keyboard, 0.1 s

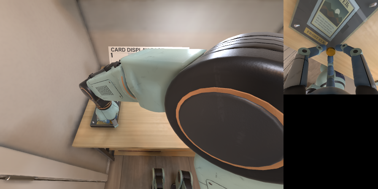R -146 521 245, 1 100 0, 99 -1 14, 29, tips 0 -23 147, 19 12 147, -20 10 147. Base. Camera 571, 0 79 62, 100 0 0

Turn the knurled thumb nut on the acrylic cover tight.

> q12 z2 middle 0 0 -1
